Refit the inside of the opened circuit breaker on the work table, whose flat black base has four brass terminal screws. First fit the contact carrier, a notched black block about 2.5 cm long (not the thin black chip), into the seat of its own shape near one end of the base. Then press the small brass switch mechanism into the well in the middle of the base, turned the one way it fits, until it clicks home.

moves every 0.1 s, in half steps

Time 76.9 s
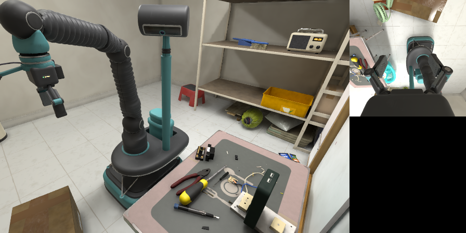C530 R414561362500600500424500565096e439531451

hold
R500494500
R500482500e500482500
R500464500e500464500
R500450500e500454500
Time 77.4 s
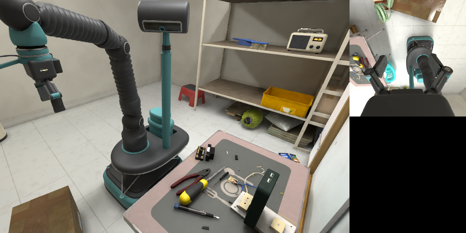C530 R414555362500600500424500565096e439528451

R500448500e500456497
R500452500e500458497
R500456500e500458500
R500462500e500456503
R500476500e501460506
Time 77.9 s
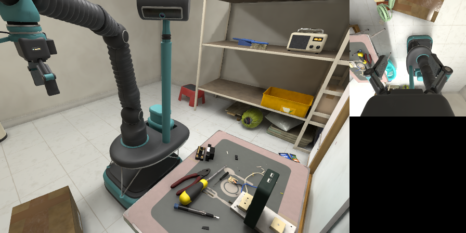C530 R414544362500600500424500565096e439516450

hold
hold
hold
hold
hold
R519504504500498500460
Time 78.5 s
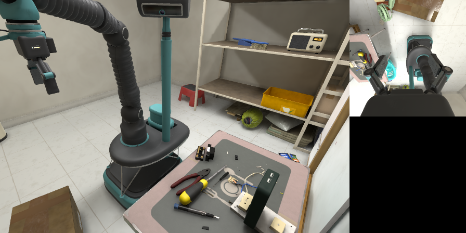C530 R414543362500600500424500565096e439514451

R541512505499496502460
R567518507497494500460
R586526509497494500460
R605530513496492502460
R615534513496490502463
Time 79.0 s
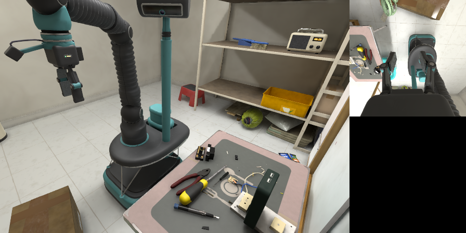C530 R432549364498600498421500561056e442513459

R619534514494490501500
R619536514494490501500
R621534515496490499500
R619536514496490499500
R619536514497492500500
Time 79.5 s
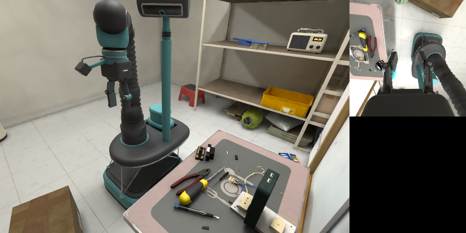C530 R464559368496600494416500554043e443513464

R619536514497490500500
R620536512496490499500
R620536512496490499500
R622536513496490499500
R622538513496490499500
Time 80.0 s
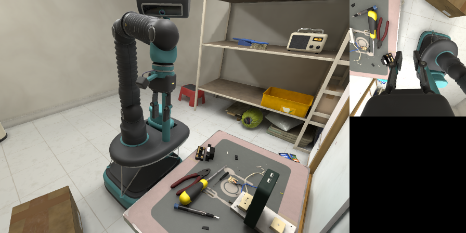C530 R495568371495599490411500546028e447513459

R619536514496490499500
R620536512497490500500
R620536512497490500500
R620538512496490499500
R620536512494490501500
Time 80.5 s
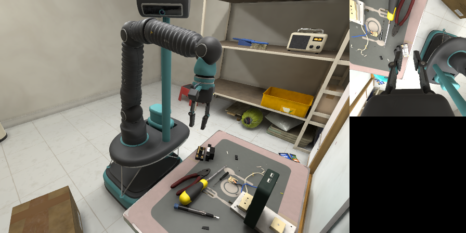C530 R526578375495599486408500538028e460515450

R623536511494490501500
R622536513497492500500
R619538511497492500500
R616540511497490500500
R609546511496490499500
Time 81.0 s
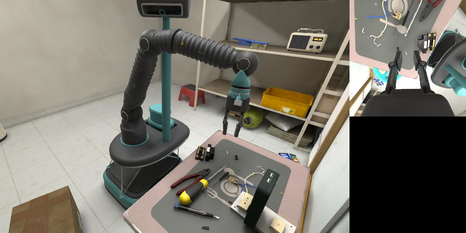C530 R558587378494598482405499530028e481523441

R574558507496494499500
R538566503
R511554498
R503536500
hold
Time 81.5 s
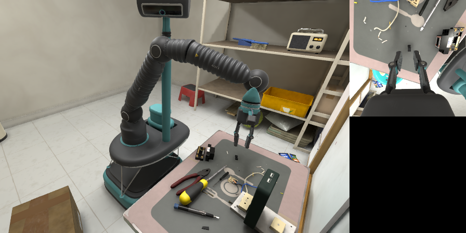C530 R568601379494598480404500528028e489527439

R500504500
hold
hold
hold
R498502499508498499500
R498508499519498494500
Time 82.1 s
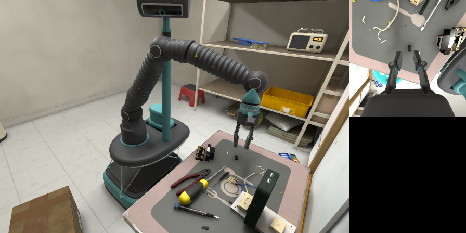C530 R568602379495598482404500527028e489527438

R497516498536500489500
R494522501551500485500
R494526498561498485500
R494524498562498484500
R496526499553500485500
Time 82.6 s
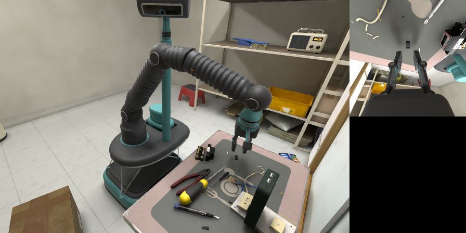C530 R567607379506597525404500526028e491533425

R497524500541500488500
R498526499525500493500
R498524499
R499516502503500500500
R499506502
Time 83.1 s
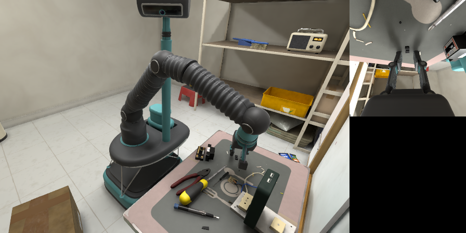C530 R567613379512589544404500526028e492538418

hold
hold
hold
R500502500500502500500
R500506500500502500472
hold
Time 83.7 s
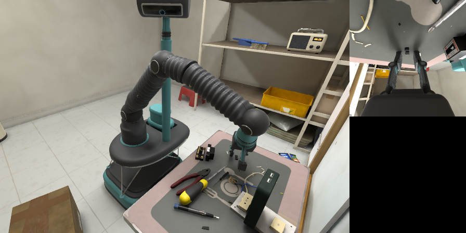C530 R567614379512589544404500527028e492538418

hold
hold
hold
hold
hold
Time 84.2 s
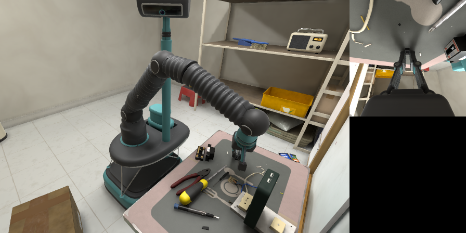C530 R567614379512589544404500527008e492538418

hold
R498496499
R496484499500494500500
R488466499501486498500
R477446501501468498500
R466438499501450498500
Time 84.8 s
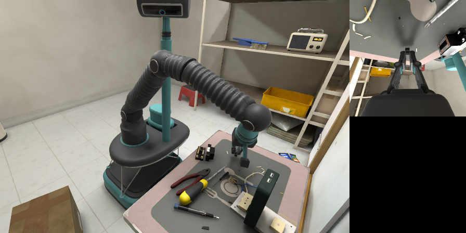C530 R564608378508589545401501516008e492537418

R457454498502436497500
R450478498505426494500
R448496496506422495500
R448504496505422494500
R448506496505420494500
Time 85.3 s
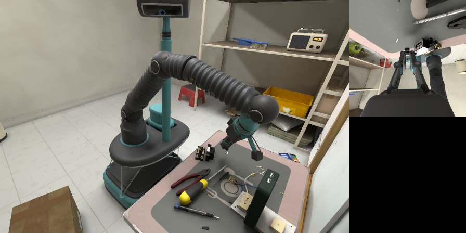C530 R552602377484588545411507454008e492538418

R448504496505422494500
R451506496505426494500
R454506496505430494500
R461504496504442495500
R471504496502454497500
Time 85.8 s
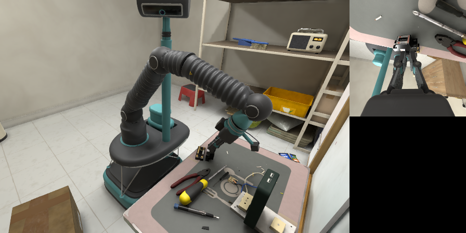C530 R539603376464588532457515411008e490535422

R480502497501468498500
R488500499501482498500
R496500499500492500500
R497500500
hold
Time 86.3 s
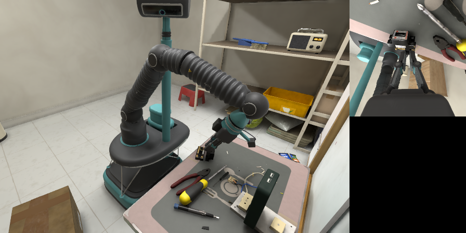C530 R537604376460588526472516405008e489533424

hold
hold
R485500504
R470504510
R463512513
R467522511
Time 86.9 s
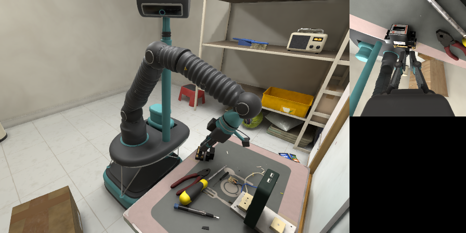C530 R532605378460588526472516405008e486530426

R478526506
R492524501
R500514500
hold
hold
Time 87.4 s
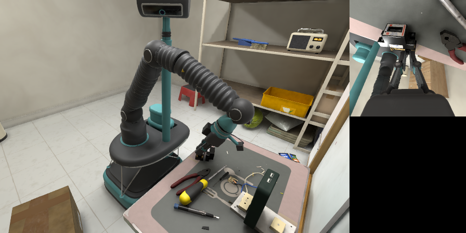C530 R529609378460588526472515405008e485530426

R500500500
hold
R500502500
R500504500
R500506500
R500506500
R498504499
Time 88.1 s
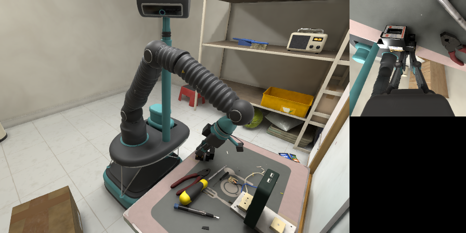C530 R529611378460588526472516405008e485530426

hold
R498500499
hold
R500500500496500499500
R500502500488500503500
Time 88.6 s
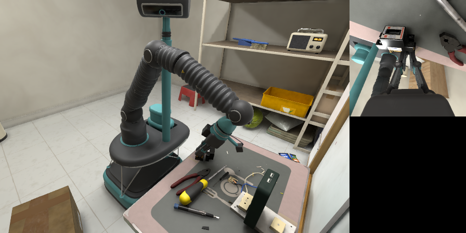C530 R529611378460588524472513405008e485530426

R500502503481500506500
R501504506480500507500
R501504506484500505500
R500502503492500501500
R500502500
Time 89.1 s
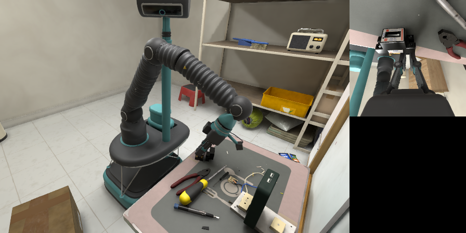C530 R529612379457589513471500404008e485528430

hold
hold
R500502500500500500510
R500500500500500500507
hold
hold
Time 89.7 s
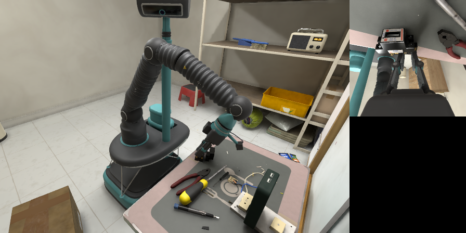C530 R529612379457589513471500404018e485528430

hold
hold
hold
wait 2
R499484502502500501512
R502464497501502498500
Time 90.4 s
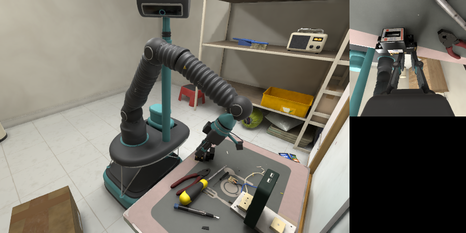C530 R529611379456589513471500404015e485528430

R518448479496510489500
R539446454487522480500
R563468428483534470500
R578496408479544462500
R581512403477546461500
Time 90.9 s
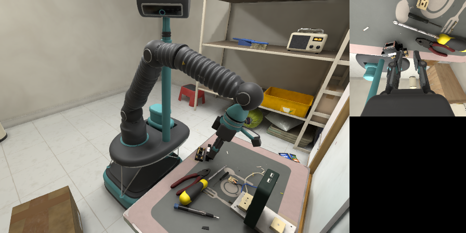C530 R541601365478597510450498414027e485530425

R574516413477542463500
R557534433483528473500
R538550456490516483500
R522550474494508491500
R511536488
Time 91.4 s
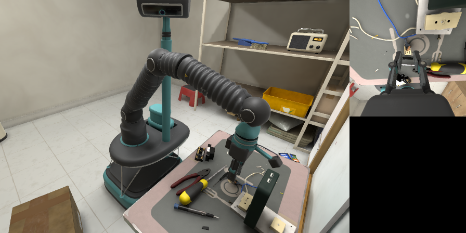C530 R554610349499600501431500428027e489536417

R504518495
hold
hold
hold
hold
R499506502500502500500
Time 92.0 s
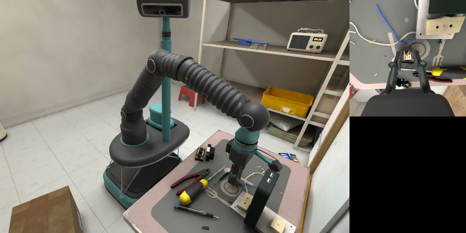C530 R555613348500600500431500428027e489537417

R499512502
R499514502500502500500
R500510500
R500506500
R500504500500500500472
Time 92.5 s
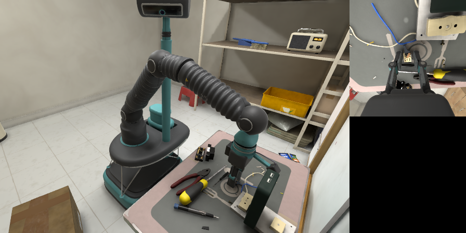C530 R555616349500600500430500429027e490537417

hold
hold
hold
hold
hold
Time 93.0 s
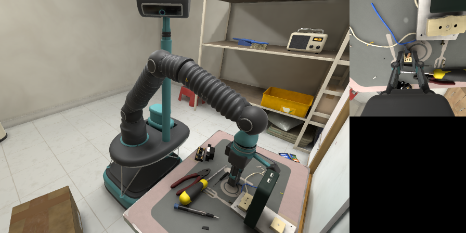C530 R555616349500600500430500429018e490537417

R502498501
R502484501500504500500
R501468506500514500500
R501466523500532500500
R504474545500552500500
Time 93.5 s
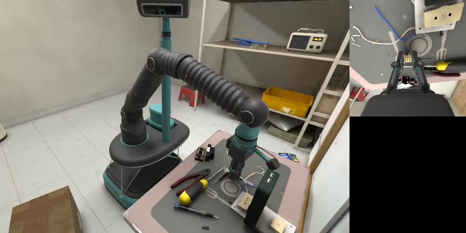C530 R555610352500600500419500441018e489536418

R508486563500568500500
R509494572500576500500
R510500574501578498500
R509498572501576498500
R507500565500570500500
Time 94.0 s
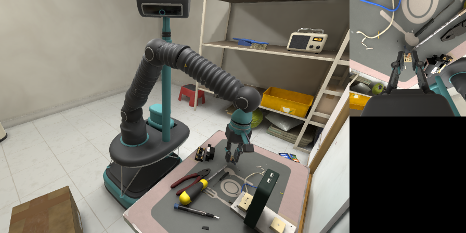C530 R558609370501600500400501504018e486529429

R506502556500560500500
R503514540503546500500
R503524522503534500500
R503530510500524500500
R501526506500514500500
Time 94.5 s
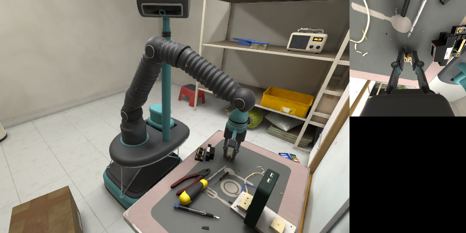C530 R559614378500600500407500538018e485527433

R499516502500506500500
hold
hold
R500500500500500500510
hold
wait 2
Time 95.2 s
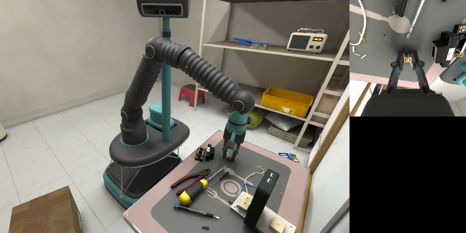C530 R559616378500600500408500540024e485527433

hold
hold
hold
R498498499507500498500
R500496497516500492500
R498496496532500487500
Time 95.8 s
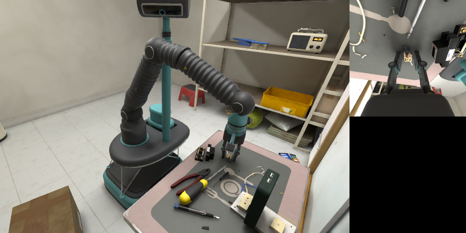C530 R559615377504600508408500539028e485528432

R496494495547500480500
R496494492558500476500
R496494492563500472500
R497498490563500472500
R496500492560500472500
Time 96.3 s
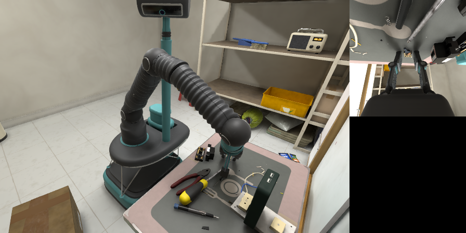C530 R558614375524580555408500540028e485535416

R498502493551500478500
R496504495542500484500
R498502496530500487500
R498502499519500491500
R500500500
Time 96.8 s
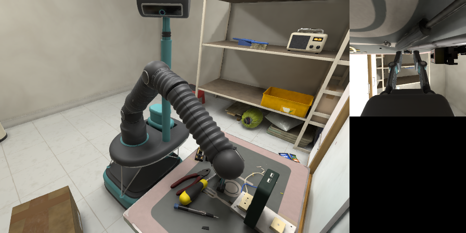C530 R557615375533558575408500540028e487544404

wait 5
R500502500500500500472
hold
hold
hold
hold
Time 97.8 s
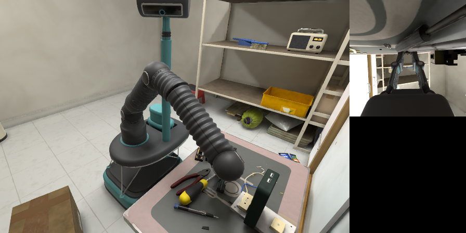C530 R557615374532557575408500540018e487545404

hold
R500500500498498499500
R497494500495494496500
R496486502488486493500
R493470502476476489500
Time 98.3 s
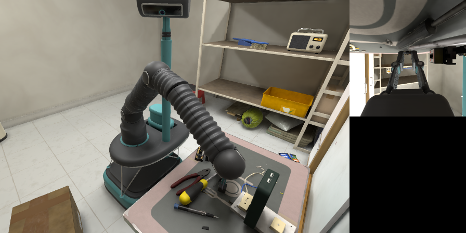C530 R557614374530559574406504535018e487544404

R488458503463464485500
R482450504455454480500
R478452506451448479500
R468460509449448478500
R462470511448448476500
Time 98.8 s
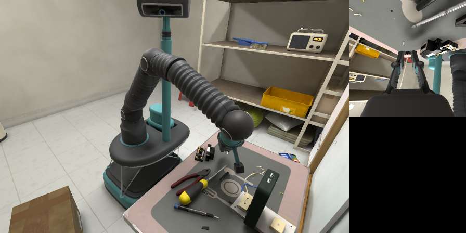C530 R552603376516581556404526490018e483534416

R455480514448446476500
R451486516447446478500
R448488516448448479500
R448488516448448479500
R448490516449448478500
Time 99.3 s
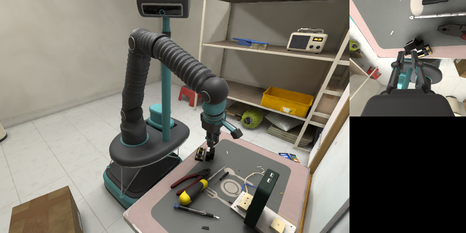C530 R539599380517596520429526435018e467519438

R450490518449450478500
R457494515454454481500
R464502511462462484500
R474520508471470489500
R484534505480478490500
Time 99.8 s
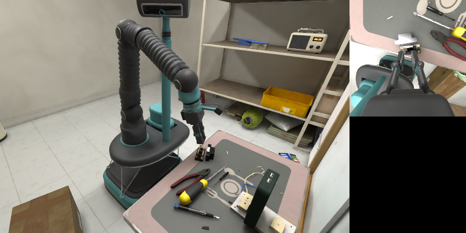C530 R529600383531595493463505407018e451513456

R493538502488488493500
R497530500492494497500
R500516500
hold
hold
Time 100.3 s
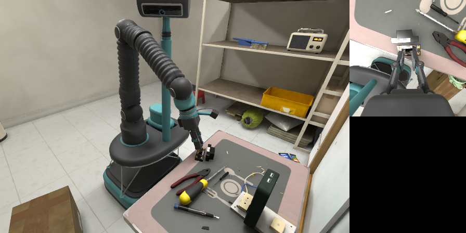C530 R528606383534593489469500405018e450513457

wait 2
R500500500
R500504497
R501506496
R501508496
R502506497
R502506497
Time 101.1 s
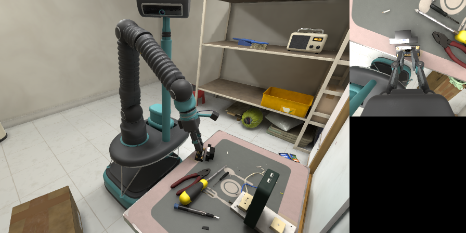C530 R528607382534593489469500405018e451513456

R504504498
R503504500500500497500
R502502501497500490500
R499502502494500481500
R495504504492500474500
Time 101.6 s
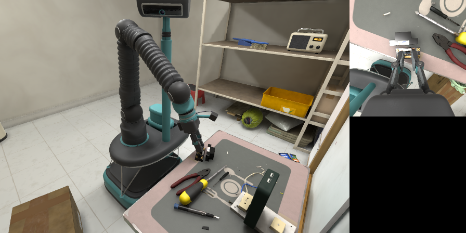C530 R529608382540591487469500405018e450513457

R492504501491500471500
R492504501491500476500
R494506501495500486500
R497506500
R497506500
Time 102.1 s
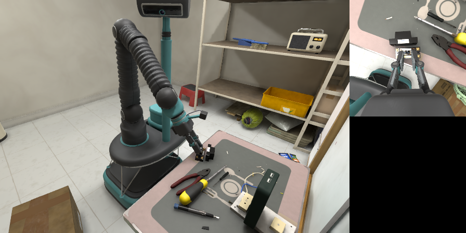C530 R527610382554582483469500405018e447513460

R499506502
hold
R500502500
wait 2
R500506500
R500508500
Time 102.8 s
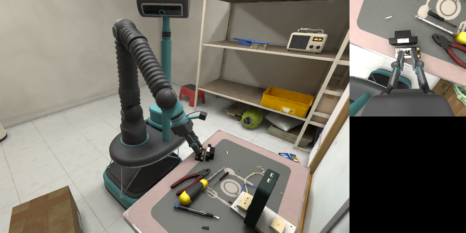C530 R527611383555582482469500405018e447513460

R500510500
R500512500
R500512500
hold
R500508500
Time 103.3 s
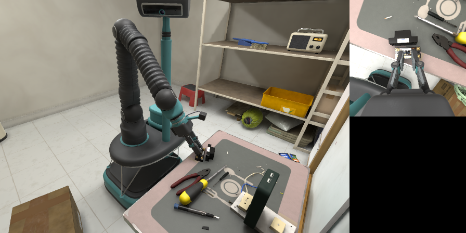C530 R527611383555581482469500405018e447513460

R500502500
R500500500
R500498500
hold
hold
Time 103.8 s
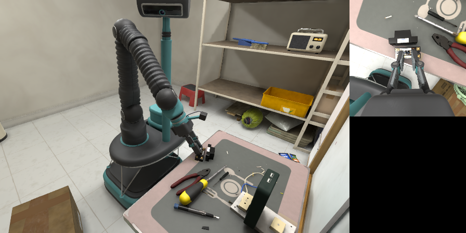C530 R527611382554582483469500405018e447513460

hold
hold
hold
hold
R500502500500500500510
R500502500500500500508
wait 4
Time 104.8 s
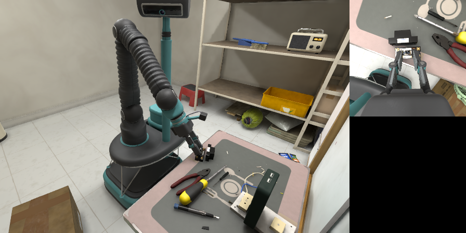C530 R527611382554582483469500405026e447513459

R499498502
R493488502
R486472505500500500540
R481452506500500500540
R480438507500500500540
